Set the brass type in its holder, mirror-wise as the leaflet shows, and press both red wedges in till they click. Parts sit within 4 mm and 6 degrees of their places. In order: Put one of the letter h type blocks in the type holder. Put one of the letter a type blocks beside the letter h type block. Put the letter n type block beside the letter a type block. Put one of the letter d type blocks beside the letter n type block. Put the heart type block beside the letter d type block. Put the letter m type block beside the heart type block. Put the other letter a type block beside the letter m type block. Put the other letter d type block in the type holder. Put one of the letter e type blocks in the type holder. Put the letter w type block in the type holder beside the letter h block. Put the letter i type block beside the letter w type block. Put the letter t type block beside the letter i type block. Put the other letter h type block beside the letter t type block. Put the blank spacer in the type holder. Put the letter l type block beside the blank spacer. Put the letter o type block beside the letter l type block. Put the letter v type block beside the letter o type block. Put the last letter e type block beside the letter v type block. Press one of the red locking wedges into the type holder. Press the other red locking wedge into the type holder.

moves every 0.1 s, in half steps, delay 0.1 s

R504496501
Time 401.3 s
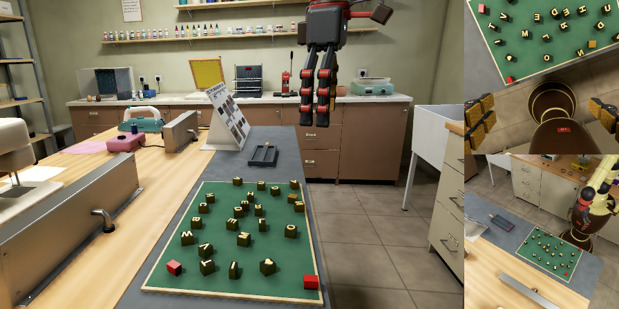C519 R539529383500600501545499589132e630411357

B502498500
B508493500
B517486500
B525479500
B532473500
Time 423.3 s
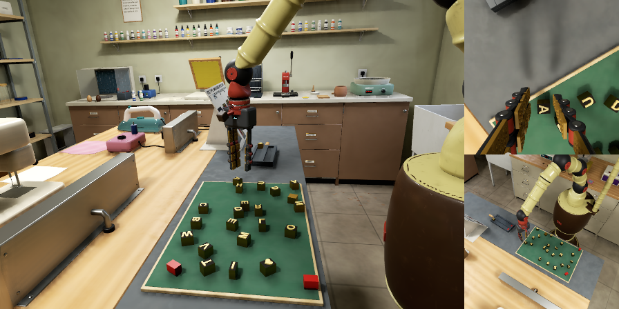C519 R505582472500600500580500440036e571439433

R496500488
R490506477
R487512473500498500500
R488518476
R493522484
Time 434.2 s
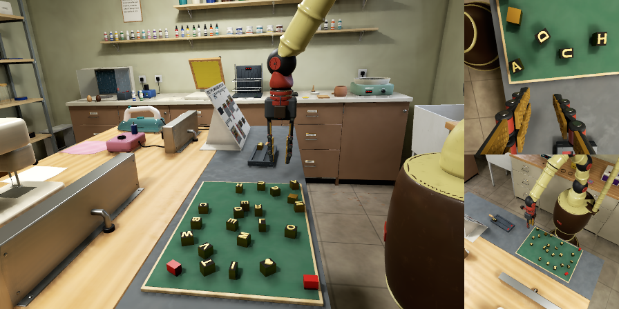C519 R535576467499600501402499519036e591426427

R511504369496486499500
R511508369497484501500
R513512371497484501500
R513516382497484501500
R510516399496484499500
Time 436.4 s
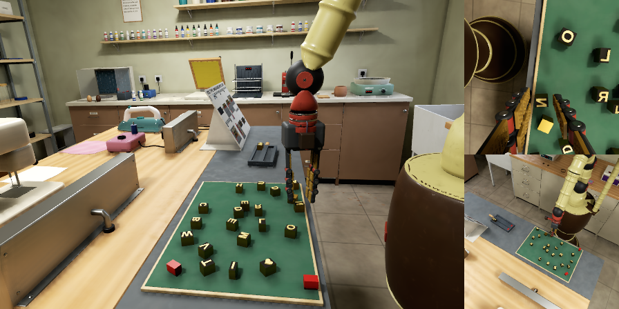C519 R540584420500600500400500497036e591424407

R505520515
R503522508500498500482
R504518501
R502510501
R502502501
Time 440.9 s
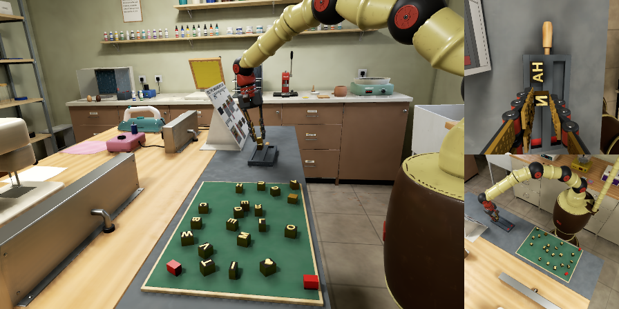C519 R526580547520598495596479481023e573468473

hold
R501494496
hold
hold
hold
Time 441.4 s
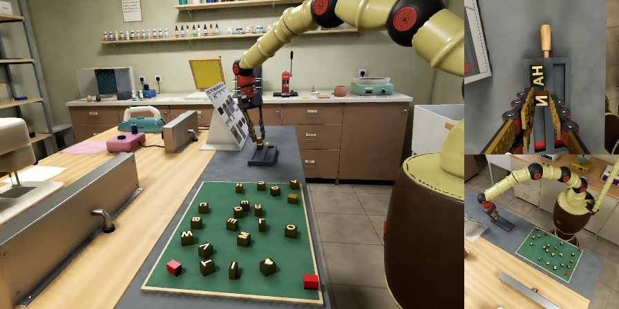C519 R526581548520598496595479479023e572470475

R500496496
hold
R500494496
hold
hold
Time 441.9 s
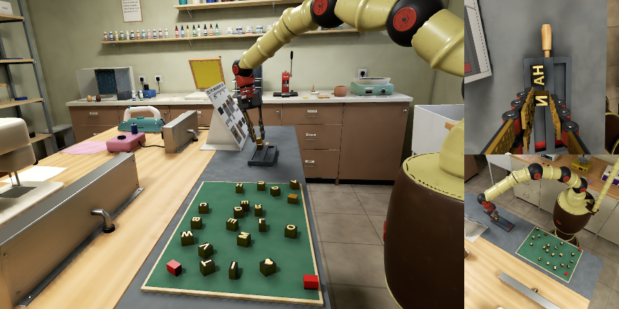C519 R525581547520598496595479479023e572470474

hold
R500510496
R500520496
R501524496
R501516498
R501510496
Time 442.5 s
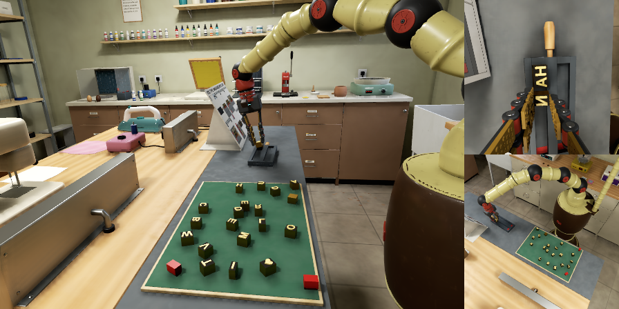C519 R525586547520598495595479479023e571472475

R501506496
R499502497501500503500
R496502499502500505500
R501500498504502512500
R503502497504500521500
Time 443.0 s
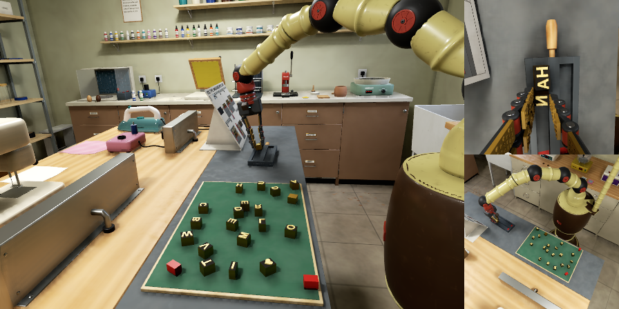C519 R525587547517599496596483478023e572471475

R507504499507500526500
R509504499507500526500
R506502500504500517500
R504498501
R502498501
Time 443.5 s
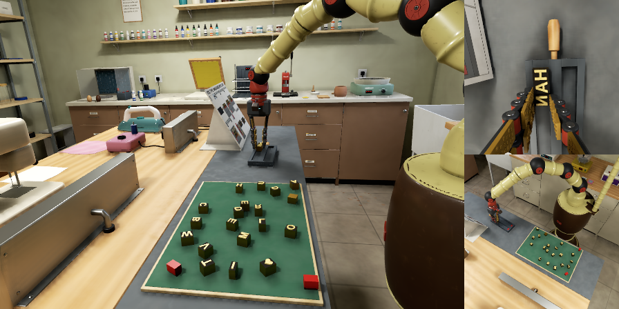C519 R527589548500600500598500478023e579464474

hold
hold
hold
R501496498500500500515
R501496496500500500508
hold
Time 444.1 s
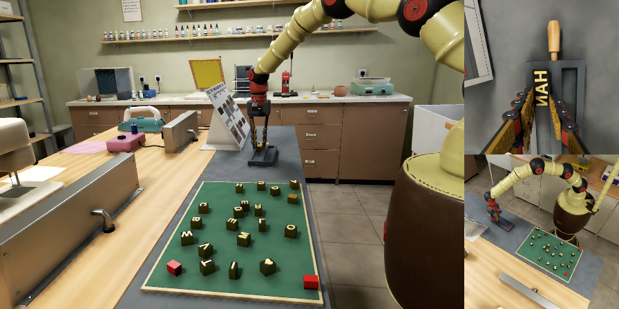C519 R527589548500600500598500478023e579464474

hold
hold
hold
hold
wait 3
Re494502509
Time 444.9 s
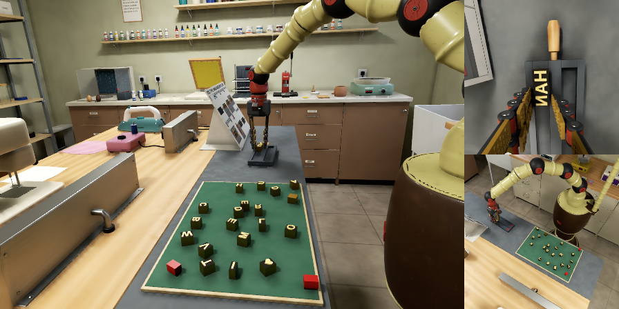C519 R527589548500600500598500478032e579464474

hold
hold
hold
hold
R501486496
R501476496
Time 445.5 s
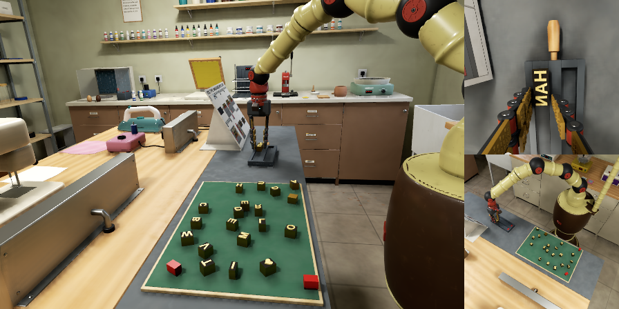C519 R527589548500600500598500478032e579463474

R501464496
R502460494500500500504
R502458484
R500460468500496500500
R501466438500492500500
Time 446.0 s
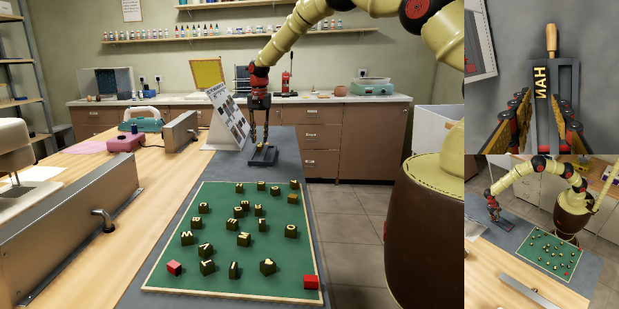C519 R527581546500600500598500478035e581457470

R501472410500490500500
R501478384500486500500
R500486371498484499500
R502492365498482499500
R502496365498480499500
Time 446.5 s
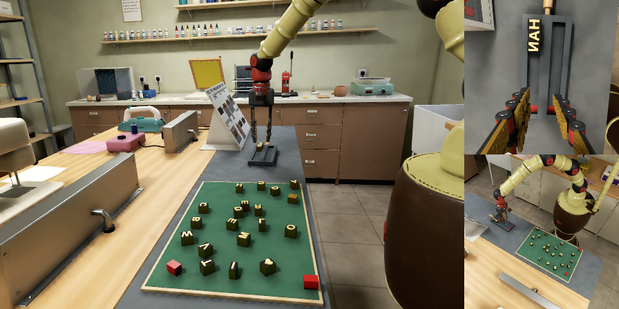C519 R527576520500600501599500490036e583441454

R502498365498480499500
R500500364498478499500
R500500364498478499500
R500502364498476499500
R502508365498474499500
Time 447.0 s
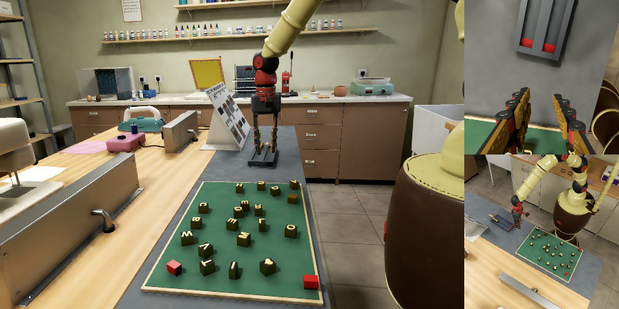C519 R527576485500600501600500509036e585432435

R501514369498474499500
R501516380498476499500
R500516397497478501500
R503514428496482500500
R503512456496488500500
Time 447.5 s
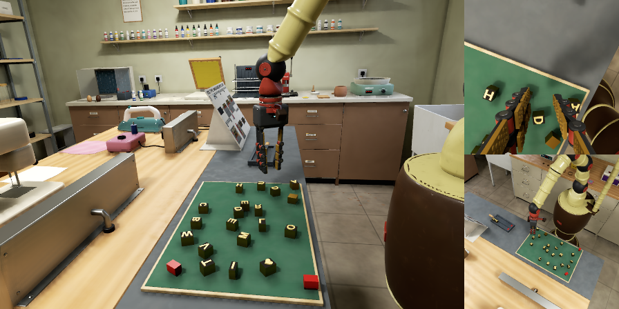C519 R526580455500600501595500530036e585429423

R501506481
hold
hold
hold
R502496501500500500500
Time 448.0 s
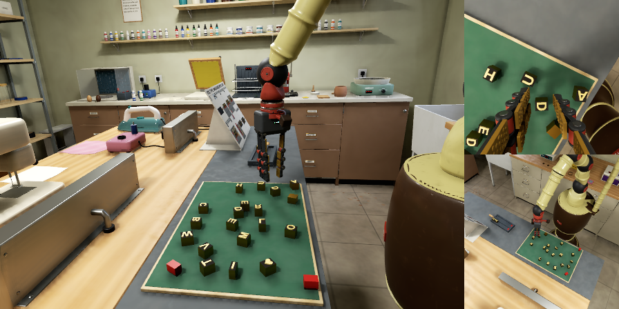C519 R526582451500600500594500534036e584429422

R503496499
R506502490
R511508478
R511516472
R510520476
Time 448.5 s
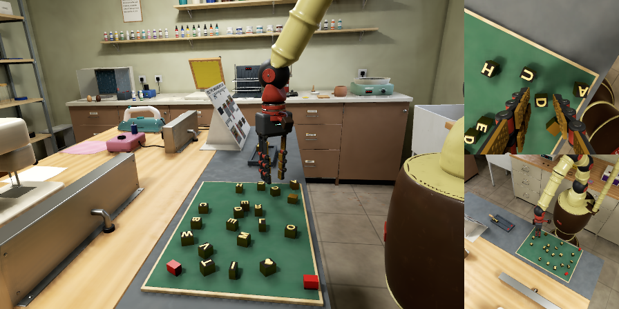C519 R528584447500600500594500534036e584429421

R506524485
R504524495500502500482
R504518501
R504510501
hold
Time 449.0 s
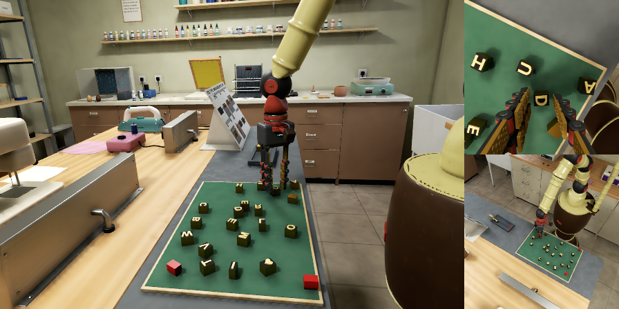C519 R528589445501600500594499533035e581432421

hold
hold
R502498501
hold
Re489496506
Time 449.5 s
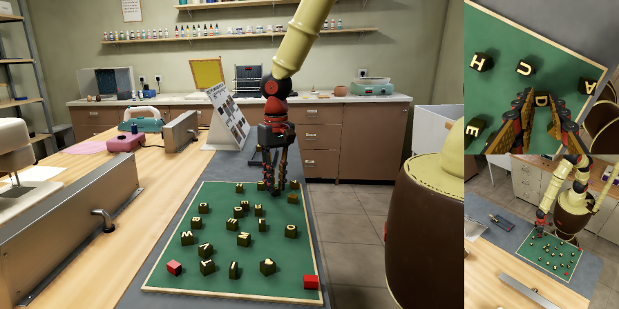C519 R528589445501600500594500533023e580432421

hold
hold
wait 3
R504498501
R505498504
hold
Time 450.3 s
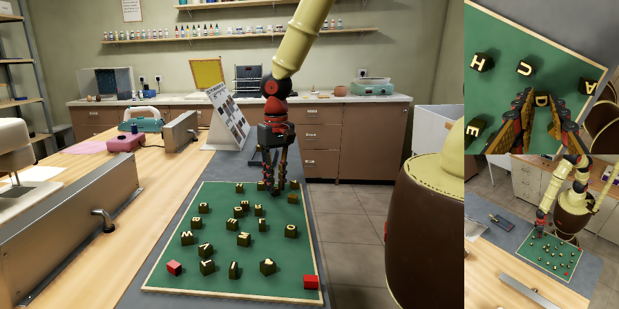C519 R528589445500600500594500533023e580432421

hold
hold
R502490501
R502478501
R502460501
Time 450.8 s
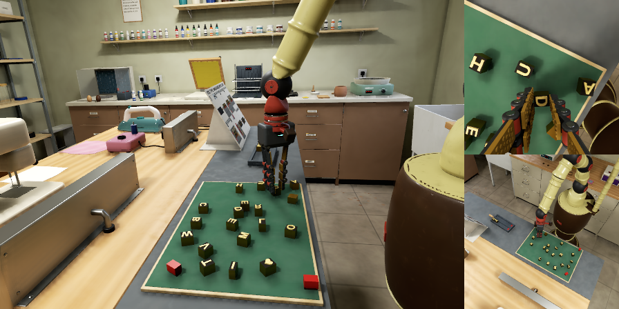C519 R528589445501600500594499533023e580431422

R504450501
R503452514500502500500
R500462532500506500500
R497472561500514500500
R497478589500520500500
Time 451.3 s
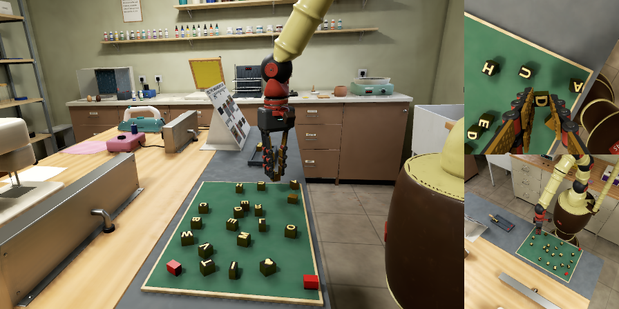C519 R528578452500600500596500528023e587427421

R497484615501524498500
R496486630501526496500
R497492637502526494500
R497494637502524494500
R496496634503522493500
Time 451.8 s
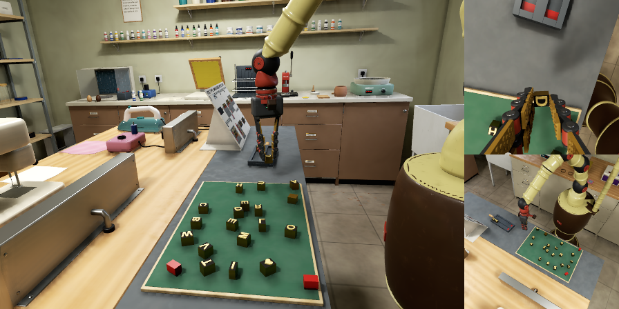C519 R527576481503600499600497508023e584431434

R496498634503522493500
R495500636504520491500
R495502636502520490500
R494504633502518490500
R495508631501516487500
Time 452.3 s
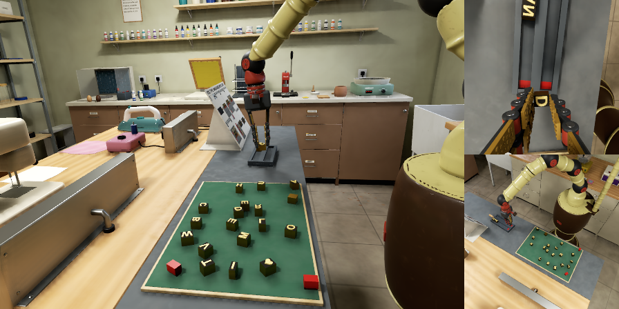C519 R526577516511599497599489489023e578444454

R496512619501514487500
R496514602502512490500
R498512570503508493500
R500506543502504494500
R500502515
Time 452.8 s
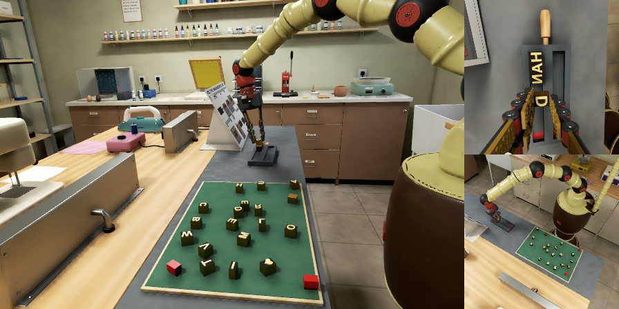C519 R525581544520598495595479479023e572467473

hold
R500496496
hold
hold
hold
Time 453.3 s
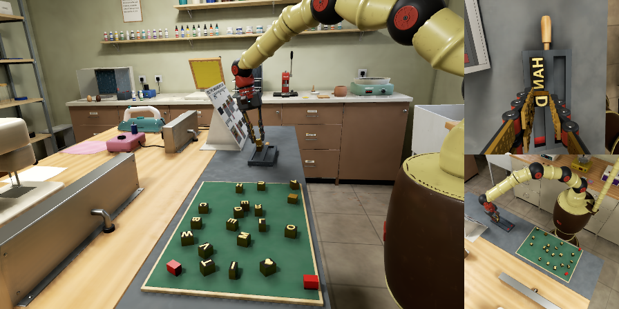C519 R525581544520598495595479479023e572468473

R500496496
R498494495
hold
hold
hold
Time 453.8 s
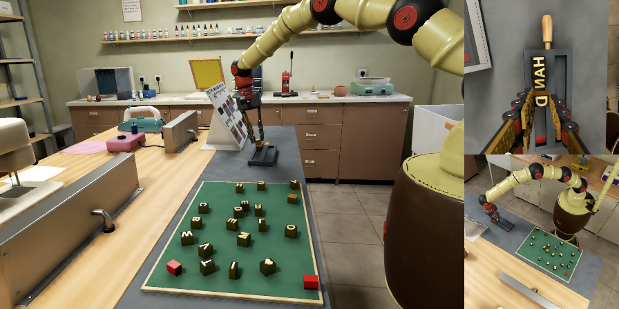C519 R524581544520598495595479479023e571468473

R502508494
R504520491
R504524491
R500516496
R499508497
R501504498
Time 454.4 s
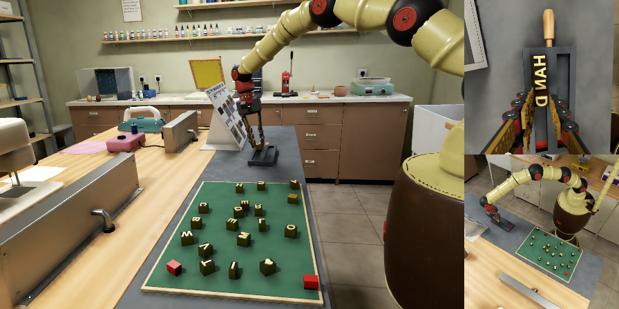C519 R524586543521598495595479479023e571470473

R499502497501502503500
R498502499502502505500
R501502498504500512500
R505502498504500521500
R510502497507500526500
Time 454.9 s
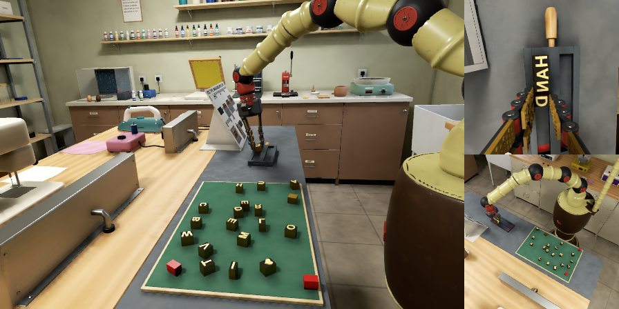C519 R524588543515599497596485478023e574467473

R511502500507500526500
R508500501504500517500
R506500502
hold
hold
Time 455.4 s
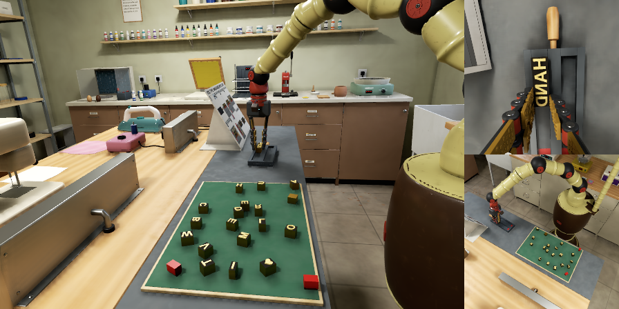C519 R526589544500600500597500478023e579462472

hold
R503498499500500500514
R503498499500500500508
hold
hold
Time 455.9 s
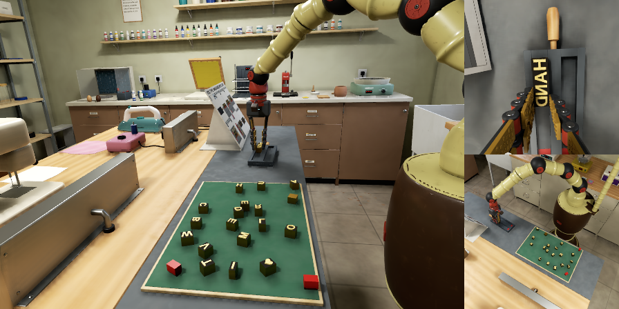C519 R526589544500600500597500478023e579462472

hold
hold
hold
hold
hold
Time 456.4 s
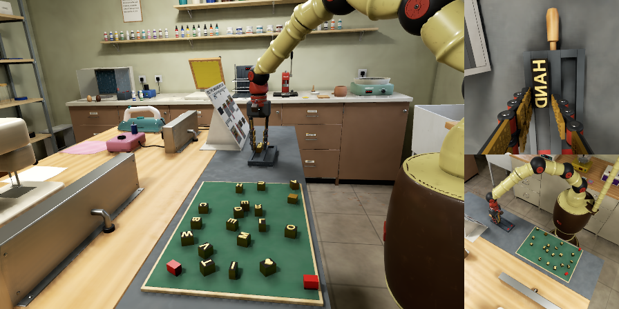C519 R526589544500600500597500478032e579462472

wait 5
R501494496
hold
hold
hold
R501488496
